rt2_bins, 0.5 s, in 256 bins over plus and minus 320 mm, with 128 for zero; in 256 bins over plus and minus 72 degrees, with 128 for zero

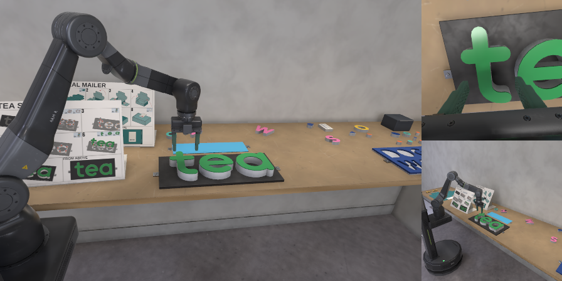R 358 -496 113, 0 0 -100, 0 -100 0, 74. Base. Camera -532 -392 586, 88 -20 -44, -19 -98 6

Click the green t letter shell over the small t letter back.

0 119 107 161 128 128 128 40 128 128 128
